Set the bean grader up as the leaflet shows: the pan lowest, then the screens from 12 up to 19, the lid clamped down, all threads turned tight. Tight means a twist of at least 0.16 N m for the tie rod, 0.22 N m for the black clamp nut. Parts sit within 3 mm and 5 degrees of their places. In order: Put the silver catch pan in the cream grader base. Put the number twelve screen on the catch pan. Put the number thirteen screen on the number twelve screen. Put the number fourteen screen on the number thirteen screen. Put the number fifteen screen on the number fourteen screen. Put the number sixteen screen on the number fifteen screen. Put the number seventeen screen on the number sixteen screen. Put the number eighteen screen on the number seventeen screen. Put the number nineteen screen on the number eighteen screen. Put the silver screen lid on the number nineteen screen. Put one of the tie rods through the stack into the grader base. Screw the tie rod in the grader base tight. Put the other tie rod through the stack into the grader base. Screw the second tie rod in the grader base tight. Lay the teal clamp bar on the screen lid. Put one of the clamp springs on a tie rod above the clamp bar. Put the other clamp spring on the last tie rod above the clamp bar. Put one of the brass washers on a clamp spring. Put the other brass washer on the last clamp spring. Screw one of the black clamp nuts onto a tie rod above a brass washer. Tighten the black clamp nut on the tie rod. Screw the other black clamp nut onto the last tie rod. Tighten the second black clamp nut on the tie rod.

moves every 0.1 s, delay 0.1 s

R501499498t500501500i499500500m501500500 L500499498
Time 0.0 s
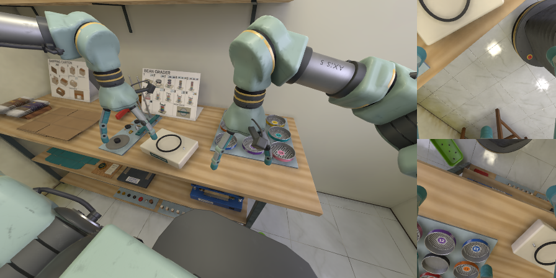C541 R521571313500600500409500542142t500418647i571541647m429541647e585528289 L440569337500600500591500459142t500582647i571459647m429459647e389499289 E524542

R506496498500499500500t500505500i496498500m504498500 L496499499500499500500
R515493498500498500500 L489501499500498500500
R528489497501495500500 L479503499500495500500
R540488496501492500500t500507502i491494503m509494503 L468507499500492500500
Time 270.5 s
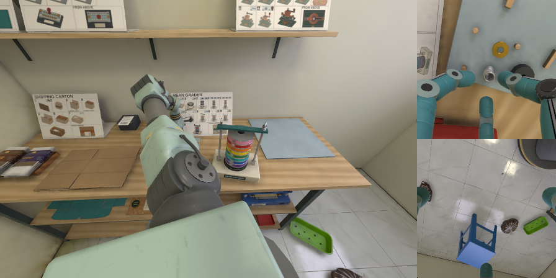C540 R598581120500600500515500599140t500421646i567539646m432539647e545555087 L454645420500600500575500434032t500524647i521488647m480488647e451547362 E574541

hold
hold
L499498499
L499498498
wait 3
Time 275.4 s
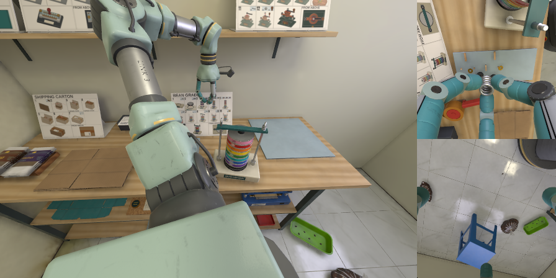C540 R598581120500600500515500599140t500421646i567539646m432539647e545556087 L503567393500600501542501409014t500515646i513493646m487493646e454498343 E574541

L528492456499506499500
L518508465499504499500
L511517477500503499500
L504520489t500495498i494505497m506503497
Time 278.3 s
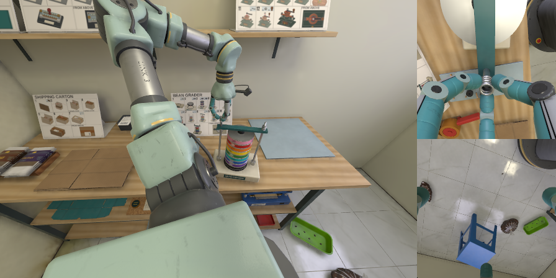C540 R598581120500600500515500599140t500421646i567539646m432539647e545556088 L515579375500600500532500405014t500515646i513493646m487493646e454500345 E574541

L499514500
L498510499
L499506499
L499502500
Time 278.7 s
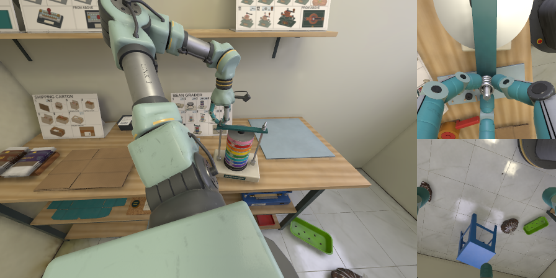C540 R598581120500600500515500599140t500421646i567539646m432539647e545556087 L515584375500600499532500405014t500515646i513493646m487493646e454503347 E574541

hold
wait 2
Lt500496498i495503497m504502498
Lt500499499i498501499m501501499
L499498499t500501500i501500500m499500500
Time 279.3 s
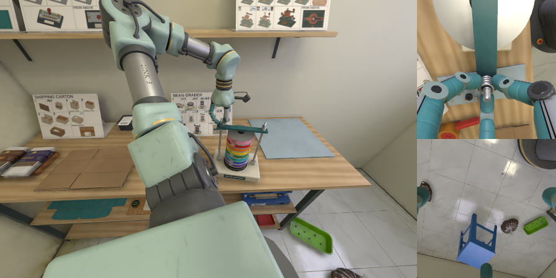C540 R598581120500600500515500599140t500421646i567539646m432539647e545556087 L515585375500600500532500405014t500515646i513493646m486493646e455503347 E574541

L499496499t500502500i502499500m498499500
L499490500t500503500i503498500m497498500
L499483500t500504500i504498500m496498500
L499477500t500506500i505497500m495497500
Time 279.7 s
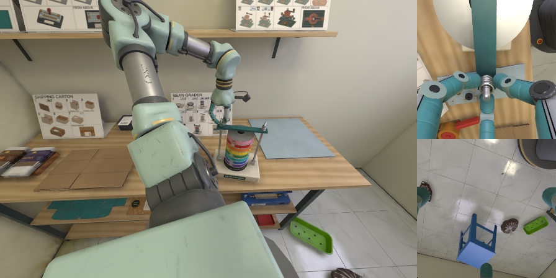C540 R598581120500600500515500599140t500421646i567539646m432539647e545556087 L515584375500600500532500405019t500518646i515492646m485492646e454503347 E574541

L498476499i504497500m496497500
L493479501
L488483502
L485487502i501499500
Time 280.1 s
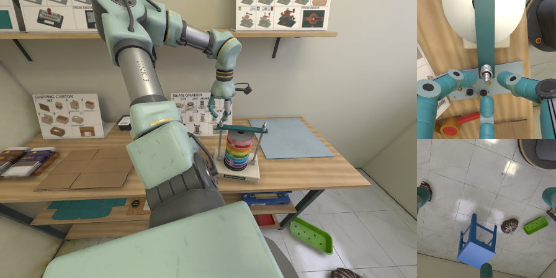C540 R598581120500600500515500599140t500421646i567539646m432539647e545556088 L514575375500600500532500405030t500524646i520489646m480489646e453499343 E574541

L487491502
L491494501
hold
hold
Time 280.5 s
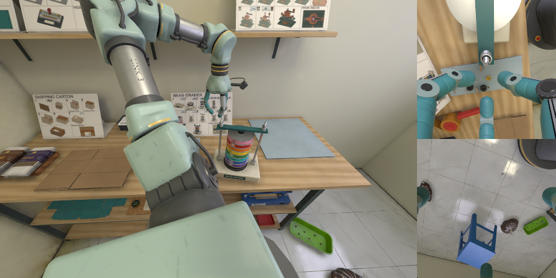C540 R598581120500600500515500599140t500421646i567539646m432539647e545556088 L510572376500600500532500405031t500524646i521488646m479489646e452498341 E574541

hold
hold
Lt500501500
Lt500509503i507496503m493495503
Lt500527506i523486506m476486506
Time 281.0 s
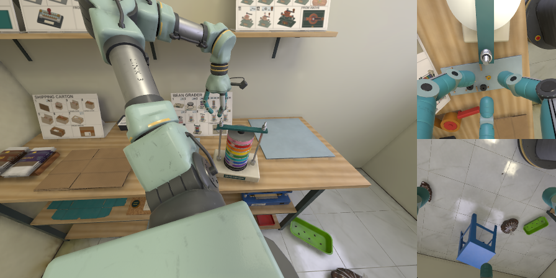C540 R598581120500600500515500599140t500421646i567539646m432539647e545556087 L510572376500600500532500405031t500524646i521488646m479489646e451498341 E574541

Lt500545503i540477503m460477503
Lt500545498i542476497m459477498
Lt500532494i530483494m470483494
Lt500516495m484491495
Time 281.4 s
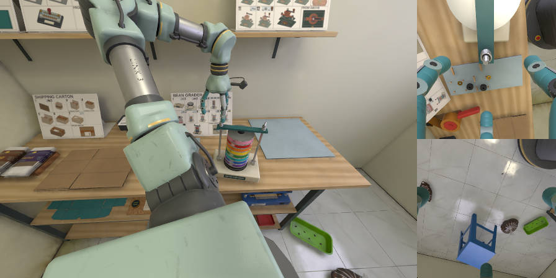C540 R598581120500600500515500599140t500421646i567539646m432539647e545556087 L510572376500600500532500405113t500566651i555468651m445468651e451498341 E574541

Lt500507498
hold
L498500500t500496501i497501500m503501500
L495505501500498500500t500484500i490506500m511506500
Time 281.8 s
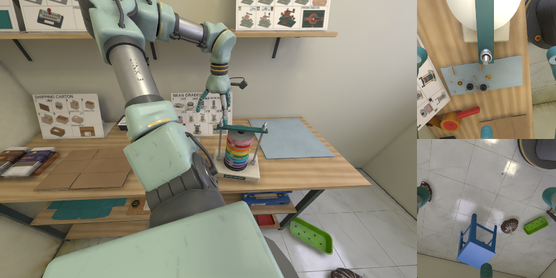C540 R598581120500600500515500599140t500421646i567539646m432539647e545556087 L510572376500600500532500405142t500582647i570459647m429460647e451498341 E574541

L490512501500497500500t500487500i490506500
L481523502500494500500t500491499i491506500m510505500
L474531503500491500500t500495500i491505500m509505500
L468537504500487500500t500496500i490505500m510506500
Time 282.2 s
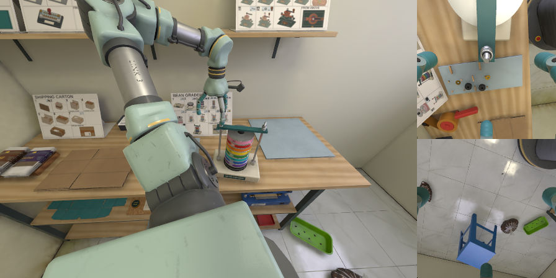C540 R598581120500600500515500599140t500421646i567539646m432539647e545556088 L507576376500600500535500406121t500568647i560466647m441466647e449499341 E574541

L465538505501485500500t500495500i490505500m510506500
L464539505501483500500t500494500i490506500m510506500
L464539505500482500500t500493500i490506500m510506500
L465541504500482500500t500492500i490506500m510506500
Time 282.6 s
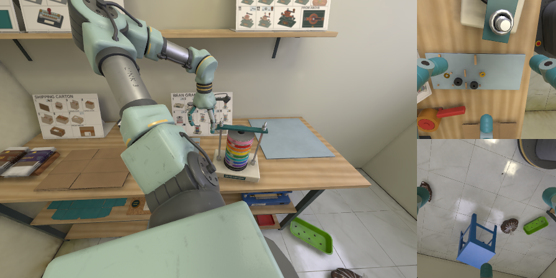C540 R598581120500600500515500599140t500421646i567539646m432539647e545556087 L496591378500600500552500414100t500562647i548472647m452472647e443505341 E574541

L465542504500481500500t500492499i490506496m510506495
L466545504500480500500t500491500i490506492m510506491e487520503
L468546504500479500500t500491500i489506488m511506487e489522505
L470548504501479500500t500489497i490506489m510506490e492523508
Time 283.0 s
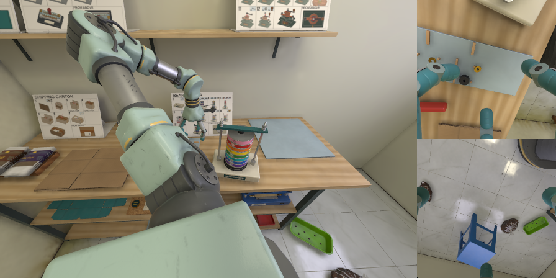C540 R598581120500600500515500599140t500421646i567539646m432539647e545556088 L482609380500600499573499432069t500551647i534481641m467481641e436513342 E574541

L471550504501480501500t500488492i491506493m510506494e495523510
L473551503500480501500t500488489i493504497m503502498
L474552503500481500500t500488489i496502499m504502499
L477550502500483500500t500490493i497501500
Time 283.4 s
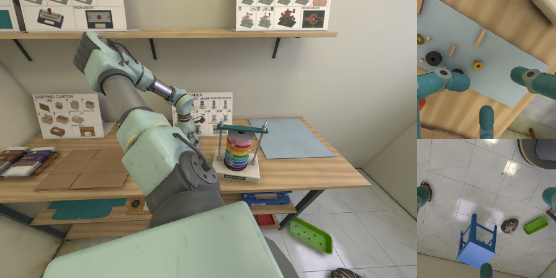C540 R598581120500600500515500599140t500421646i567539646m432539647e546556087 L472627382500600499588500453044t500535638i523487633m476486633e435522346 E574541

L479548502501486500500t500492497
L484541501501489500500i499500500m501500500
L489534501501492500500t500505503i497502499m503502499
L494525500500495500500t500507502i500501500m501501500e503519508
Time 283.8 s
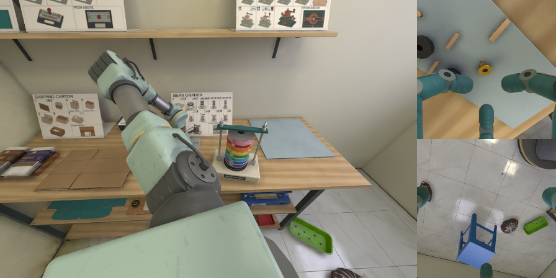C540 R598581120500600500515500599140t500421646i567539646m432539647e546555087 L465643382500600500595500467035t500526633i521487633m478487632e436529350 E574541

L497518500t500497499m499500500
L499509500m499500500
L499503500
Lt500498499
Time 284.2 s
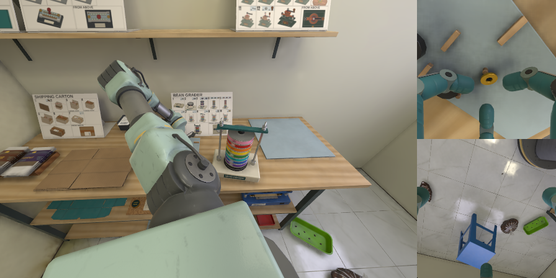C540 R598581120500600500515500599140t500421646i567539646m432539647e546555087 L464651383500600500596500472034t500525633i521488633m478488632e437535352 E574541

L499499499
hold
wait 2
L500501499500497500500
L501504498500494500500
